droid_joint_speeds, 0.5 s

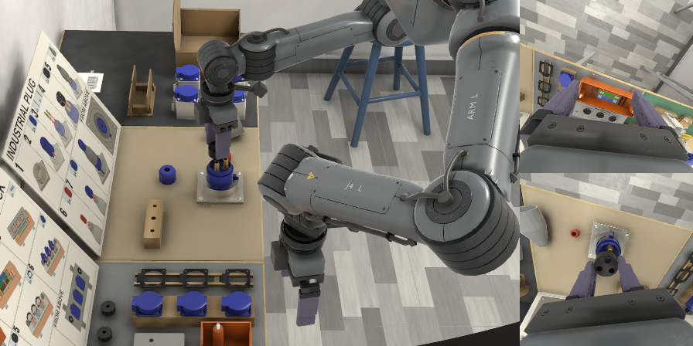R joints -16 2 -8 105 4 -89 -8, 332 -206 121, 0 0 -100, -23 97 0, 41. L joints 54 64 -91 122 -68 -31 142, 289 290 212, 0 0 -100, 0 100 0, 94. Torso joints 679. Base. Camera 573 1152 1271, -18 -73 -66, -98 21 3

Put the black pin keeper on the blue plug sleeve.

[-0.02, 0.02, -0.04, -0.02, 0.02, 0.04, 0.04, 0.67, 0.00, 0.00, 0.00, 0.00, 0.00, 0.00, 0.00, 0.00, 0.000, 0.000, 0.000, 0.000]
